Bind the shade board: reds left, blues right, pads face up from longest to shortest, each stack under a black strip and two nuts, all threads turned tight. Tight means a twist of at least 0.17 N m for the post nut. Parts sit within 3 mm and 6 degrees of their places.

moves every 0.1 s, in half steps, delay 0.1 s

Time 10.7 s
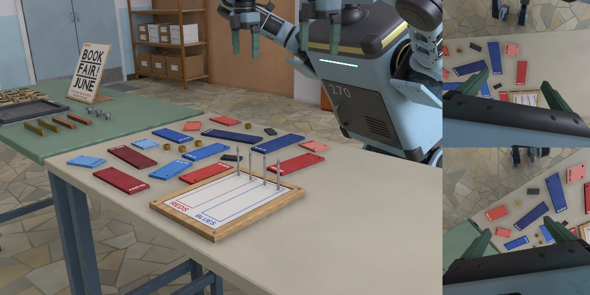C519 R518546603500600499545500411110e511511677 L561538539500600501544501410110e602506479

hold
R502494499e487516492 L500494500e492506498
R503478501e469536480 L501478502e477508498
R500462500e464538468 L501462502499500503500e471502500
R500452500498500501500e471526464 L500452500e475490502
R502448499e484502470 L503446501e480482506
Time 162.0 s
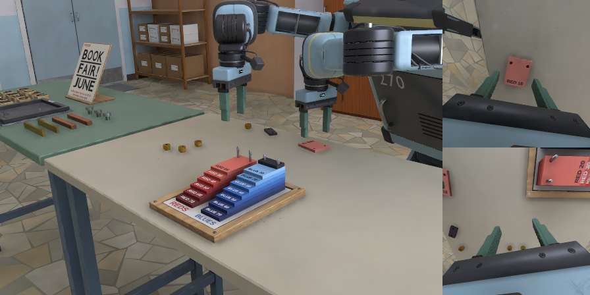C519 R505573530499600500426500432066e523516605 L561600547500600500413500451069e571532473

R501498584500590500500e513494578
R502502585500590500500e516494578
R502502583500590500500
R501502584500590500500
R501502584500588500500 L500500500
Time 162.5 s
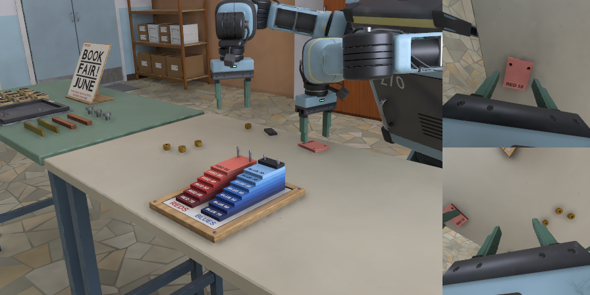C519 R505573553500600500401500511066e529516627 L561601547500600500413500451069e571532473

R502504585500588500500
R501506577500580500500e532506563
R502508564502568499500e527504547
R500508543502548499500e519504533
R500512522501526502500
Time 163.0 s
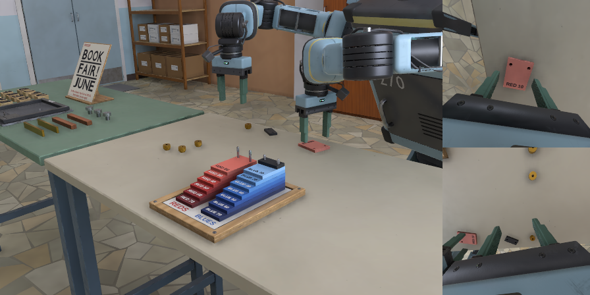C519 R506575571500600500427500569066e536518642 L561601547500600500413500451069e571532473

R499510510501510502500
hold
hold
hold
L497502502
L495506503500498500500
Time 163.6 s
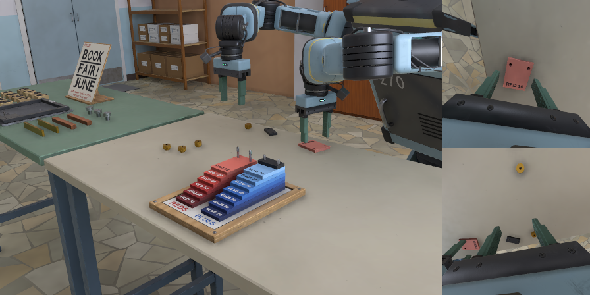C519 R506576573500600500433500574066e537518643 L561601547500600500413500451069e571532473

L495514503
L497520502
L498522501
L497520499
L499512498
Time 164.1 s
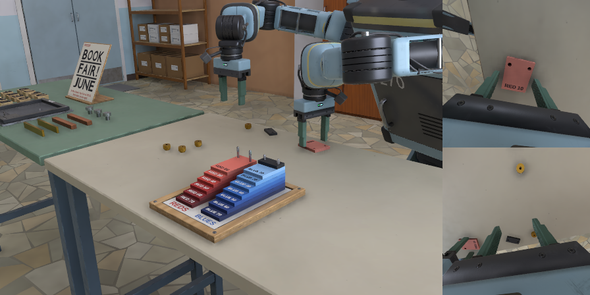C519 R506576573500600500433500574066e537518643 L560606548500600500413500450069e571535474

L500506500500500500471
hold
hold
hold
L500498500
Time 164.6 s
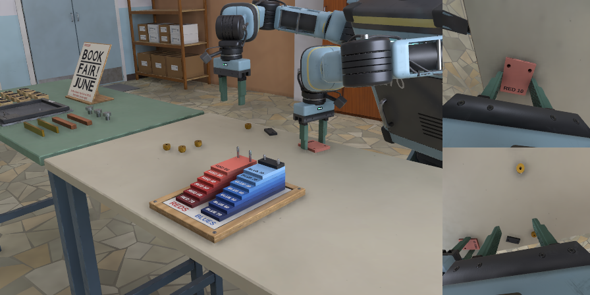C519 R505576573500600500433500574066e537518643 L560607548500600500413500450055e571536474

L500482500
R503502501500502500503 L497464495500496500500
R513500506500508500500 L482440481500484500500
R527500511500514500500 L466424463500470500500
R547498519500522500500 L447428442500454500500e508458451
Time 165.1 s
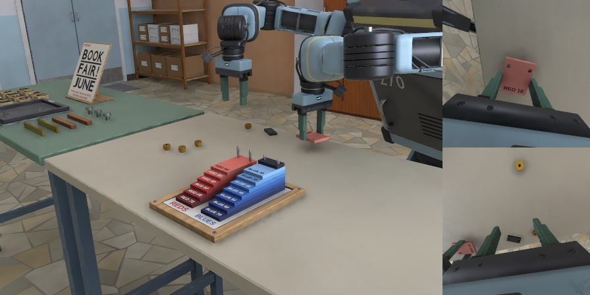C519 R510576575500600500439500579069e538519645 L555592542500600500423500437055e572529469

R563500525500532500500 L433446425500442500500e513462443
R570506530500536500500 L423462417500434500500
R570514530500536500500 L419472415500432500500
R568534529499534498500 L418484413500432500500
R564554527499532498500 L418488413500432500500
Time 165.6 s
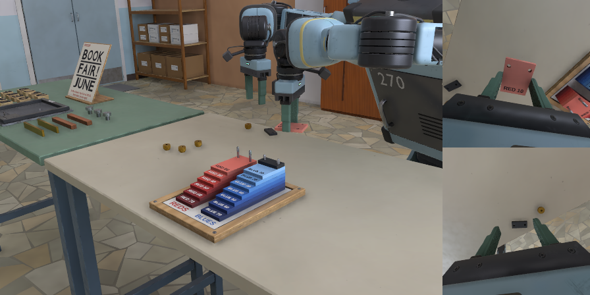C519 R529582583500600500468500595069e547523657 L533584518500600500476500403055e575524455

R551572522500524500500 L418494413500430500500e507496478
R532580515500516500500 L418496413498430501500e506496487
R514566507 L417498411498432501500e504502492
R506544501 L418502410500432500500e498504504
R502522499500500500500 L423500417500434500500
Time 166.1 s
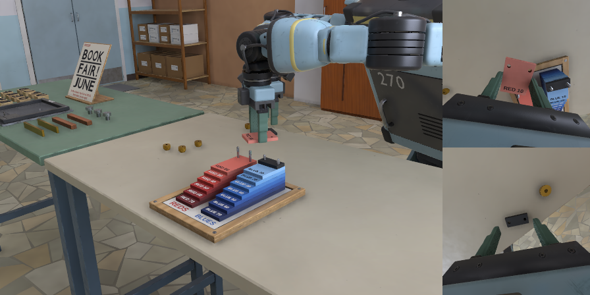C519 R535598585500600500478500597069e550529660 L514584496501600500535500406055e576524452

R500510500 L427498424499440503500
L446500445499456503500
L463500462498470501500
L481500482498484501500
L491500494500494500500
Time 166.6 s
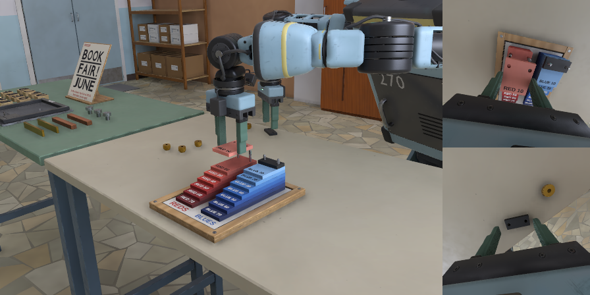C519 R535599586500600500478500598069e550530660 L501583482500600500568500427055e574527458

L496500498
L498500501500500500500
hold
hold
L500500500
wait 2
L507500507
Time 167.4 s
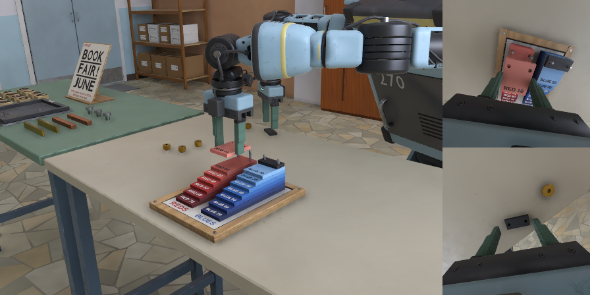C519 R535599585500600500478500598069e550530660 L500583481500600500568500427055e574527459

L517502515
L517502515
R500502500 L515502512
R499510503 L510502508
R501520504 L505504504
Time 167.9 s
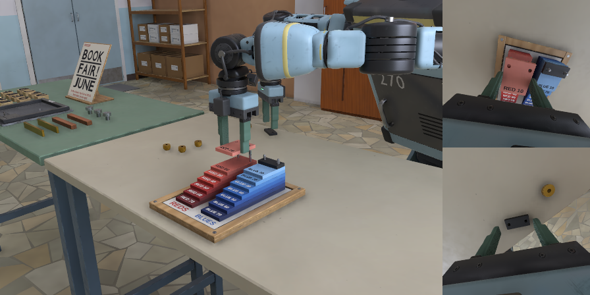C519 R535600586500600500478500598069e550530660 L504584485500600500568500427055e575526456

R502524503 L501504502
R501524502 L501506502
R500518500 L500510500
R500510500500498500471 L500516500
R500504500 L500522500
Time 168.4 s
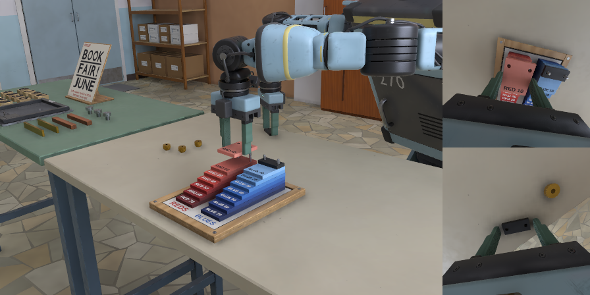C519 R535605586500600500478500598069e549531659 L504586485500600500568500427055e575528455

R500500500500500500500 L500526500
L500524500e498506501
Re498494497 L500518500
R500500500 L500508500
hold
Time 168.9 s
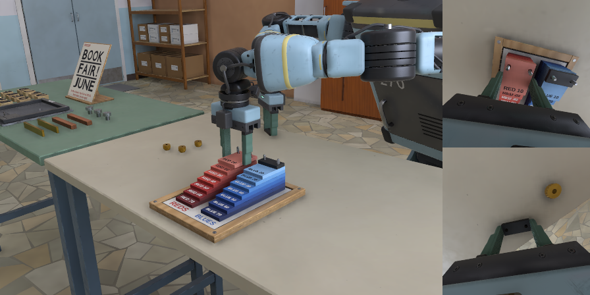C519 R535605586500600500477500597055e549530659 L504592485500600500568500427055e575530456

L500502500
hold
L500500500500500500511
hold
hold
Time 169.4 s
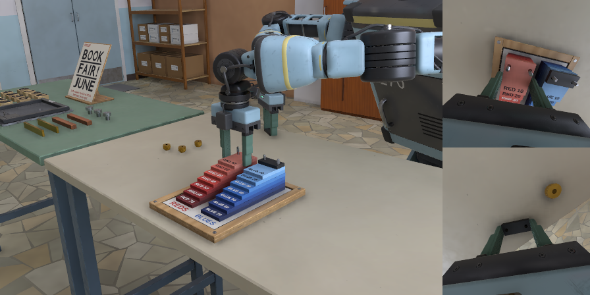C519 R535605586500600500477500597055e549531659 L504592485500600500568500427066e575530456

hold
R500498500 L500498500
R500484500 L500484500
R499464496 L503468493
R494440477500496500500 L513454472
R488426453500492500500 L524448446
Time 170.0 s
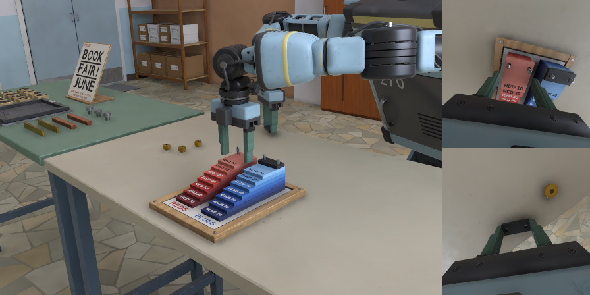C519 R535600585500600500477500597055e549529659 L505587484500600500568500427066e576527453

R484432429502490499500 L532456421
R479448411502486499500e436454418 L538470410e543476421
R476464403500484500500e436458408 L540482406
R475472399498484501500e444468402 L540486406
R477482397498484501500e450478401 L541492407
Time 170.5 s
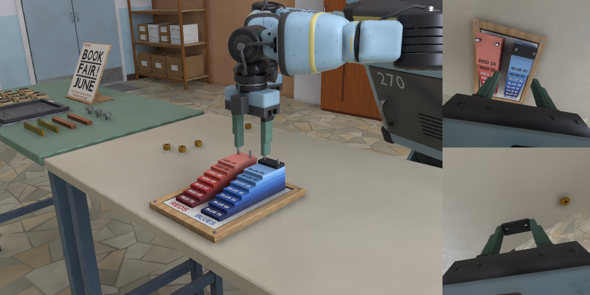C519 R529585563500600501465499594055e532518636 L514578461500600500568500427066e588521432

R474486397500482500500e458480398 L540494406
R473490395500482500500e466484395 L540498406
R474494397498484501500 L540496406
R475498399498484501500 L540498406
R476498396500482500500 L540498406
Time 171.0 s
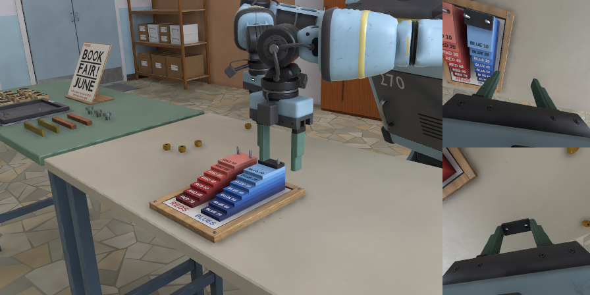C519 R522582532500600500449500586055e524515608 L527576433500600500568500427066e602522416

R475500394500482500500 L539502407e550502464
R474500397498484501500 L536502413e543498471
R475500399498484501500 L528500433
R476502403498484501500 L518500459
R478502421498486501500 L509500482
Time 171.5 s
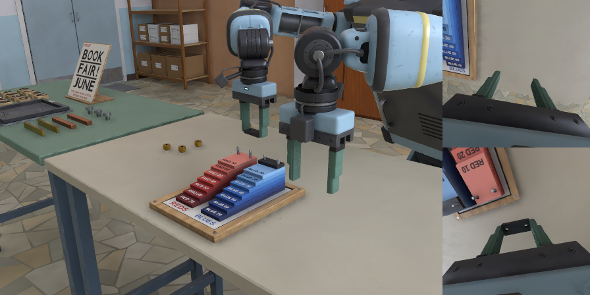C519 R516581506501600500437500578055e524518579 L536577414500600500568500427066e612522409

R484500443498490501500
R490498471
R495500489501498502500
R498500497 L498500501
hold
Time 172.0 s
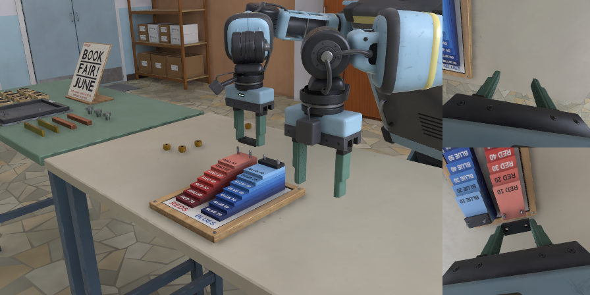C519 R513581495500600500432500573055e527520570 L536577412500600500568500427066e613522409

hold
hold
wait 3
R492500491
R482500483
R482502483
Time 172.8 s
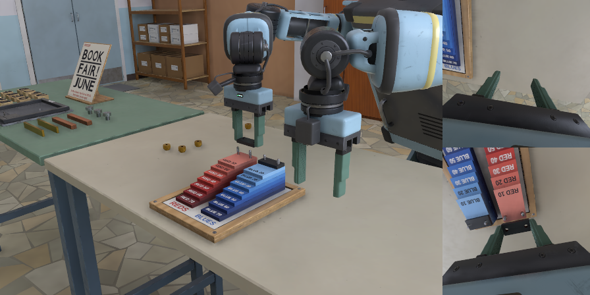C519 R511581493500600500432500573055e527520568 L536577412500600500568500427066e613522409

R486502486
R492502491
R495502496
R497504499
R500506500
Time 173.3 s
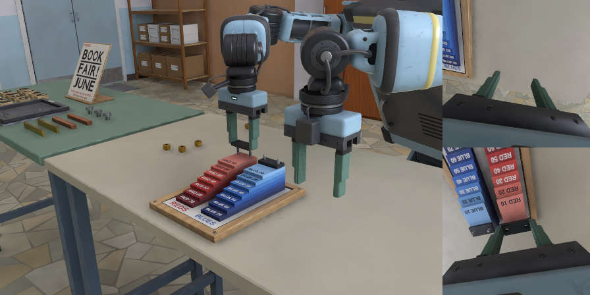C519 R509582491500600500432500573055e528522565 L536577412500600500568500427066e613522409

R500508500
R500512500
R500516500
R500524500
R499522498
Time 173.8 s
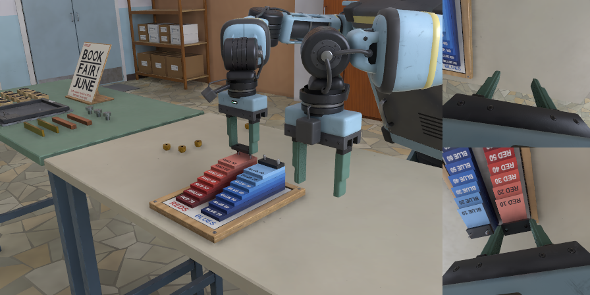C519 R509587491500600500432500573055e528524565 L536577412500600500568500427066e613522409

R500512500
R500506500
hold
hold
hold
R500500500500498500511
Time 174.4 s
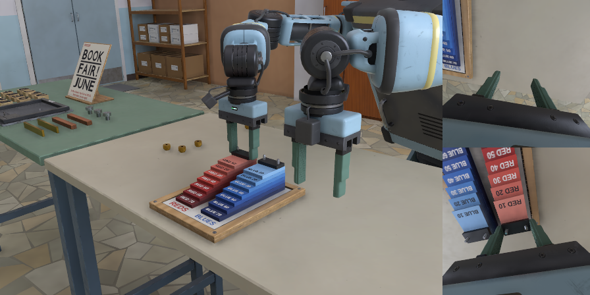C519 R509588491500600500432500573055e528524565 L536577412500600500568500427066e613522409

hold
hold
hold
R500492500
R500476500
R500468500
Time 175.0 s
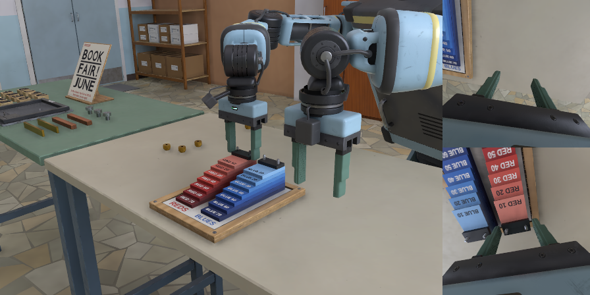C519 R509586491500600500431500573066e528523565 L536577412500600500568500427066e613522409

R499472503
R493482514500490500500
R483492533500476500500
R473498557499458498500
R465500581499440498500
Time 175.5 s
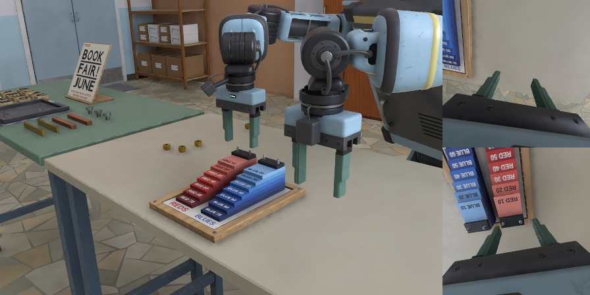C519 R505581498500600500419500559066e526521572 L536577412500600500568500427066e613522409

R459500597502430499467e481494590
R455500605502424499500
R453500606502420499500
R453504606502418499500
R451508607501418497500
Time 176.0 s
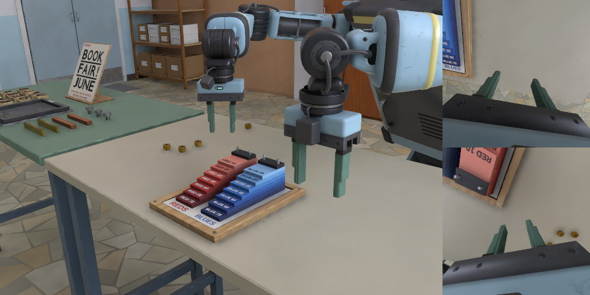C519 R494581523499600500400499499033e522522598 L536577412500600500568500427066e613522409

R453512606501420497500
R455518605502422499500
R456526604502422499500
R460538592500430500500e510518558
R468550574500442500500e509518542
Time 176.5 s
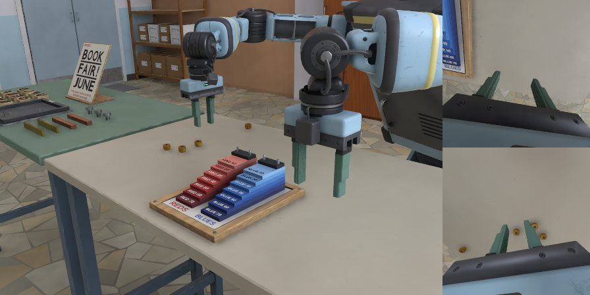C519 R482586552500600500427500431033e524526618 L536577412500600500568500427066e613523409

R478552551502460499500
R488540525500480500500
R497530509 L502504499500500500500
R500516500500498500500
hold
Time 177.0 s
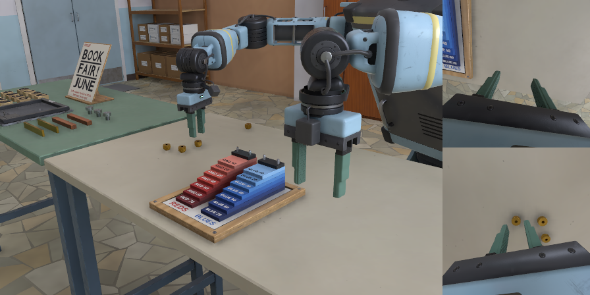C519 R478597562500600500447500415033e525531621 L536577412500600500568500427066e613522409

R500502500
R500500500
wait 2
R500512500
R500522500
R501530502
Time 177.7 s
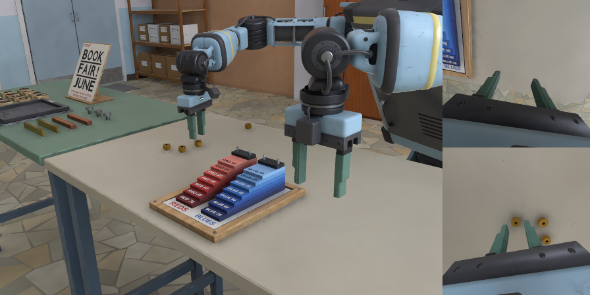C519 R478600562500600500447500415033e525532621 L537577412500600500568500427066e613522409

R500528500
R500520500
R500510500500500500467
hold
hold
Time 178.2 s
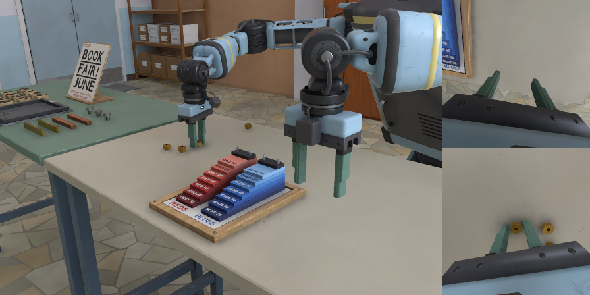C519 R478605562500600500447500415033e525534620 L536577412500600500568500427066e613522409

R500500500
hold
hold
hold
hold
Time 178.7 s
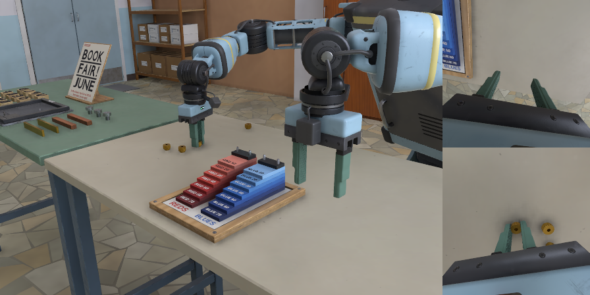C519 R478605562500600500447500415019e525534620 L536577412500600500568500427066e613522409

R500498500
R500484500
R502466496500498500500
R508442480500490500500
R518426462500478500500
R530428434500462500500
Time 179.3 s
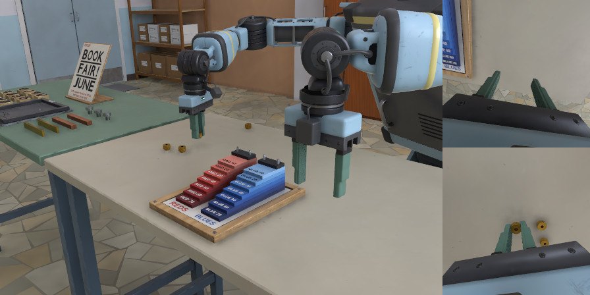C519 R480593557500600500455499411019e524529620 L536577412500600500568500427066e613522409

R540444416502450499500e490470449
R544458403502444499500e489476437
R546470400499442498500e490484432
R549480397499440498500e494492430
R549484397500440500500e496492418
